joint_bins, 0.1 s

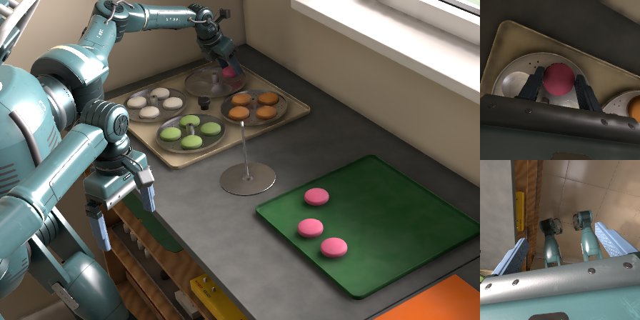R joints 100 16 -78 107 -76 101 -87, 353 0 994, 0 0 -100, 0 -100 0, 110. L joints 87 123 -115 51 -70 44 0, -32 866 802, 11 42 -90, 97 -24 1, 52. Torso joints 309. Base. Camera 1168 -748 1824, -50 67 -55, 83 55 -9

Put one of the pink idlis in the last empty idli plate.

128 128 128 128 128 128 128 255 130 127 126 127 128 127 127 116 128 128 128 128
